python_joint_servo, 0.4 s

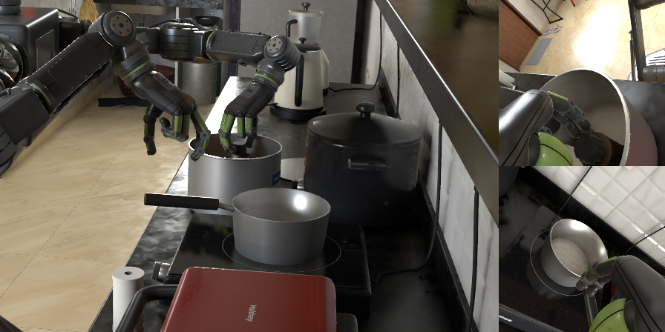R joints 57 75 -29 133 -111 98 -124, 396 -325 227, 0 0 -100, 98 -19 0, 63, tips 15 8 124, 23 86 126, 6 86 125, -10 40 66, -21 39 59. L joints 87 18 -84 57 122 -96 -95, 507 66 129, 0 0 -100, 72 70 0, 41, tips 15 -19 124, 24 -75 125, 6 -75 125, -9 -40 66, -21 -39 60. Torso joints 388. Base. Camera 513 -1697 635, 1 95 -30, 100 0 4
right.servo_j([0.988, 1.313, -0.514, 2.314, -1.935, 1.708, -2.156])
right.gripper.move(0.063)
right.move_thumb(0.015, 0.008, 0.124)
right.move_index(0.023, 0.086, 0.126)
right.move_middle(0.006, 0.086, 0.125)
right.move_ring(-0.010, 0.040, 0.066)
right.move_little(-0.021, 0.039, 0.059)
left.servo_j([1.521, 0.310, -1.464, 0.987, 2.124, -1.683, -1.650])
left.gripper.move(0.041)
left.move_thumb(0.015, -0.019, 0.124)
left.move_index(0.024, -0.075, 0.125)
left.move_middle(0.006, -0.075, 0.125)
left.move_ring(-0.009, -0.040, 0.066)
left.move_little(-0.021, -0.039, 0.060)
torso.move(0.388)
base.move(0.000, 0.000, 0.000)

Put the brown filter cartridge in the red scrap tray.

right.servo_j([0.987, 1.314, -0.515, 2.313, -1.935, 1.705, -2.157])
right.gripper.move(0.064)
right.move_thumb(0.015, 0.007, 0.124)
right.move_middle(0.006, 0.087, 0.125)
right.move_ring(-0.010, 0.040, 0.067)
left.servo_j([1.523, 0.302, -1.466, 0.980, 2.119, -1.685, -1.651])
left.gripper.move(0.033)
left.move_thumb(0.015, -0.025, 0.124)
left.move_index(0.024, -0.069, 0.125)
left.move_middle(0.006, -0.069, 0.125)
left.move_little(-0.021, -0.039, 0.059)
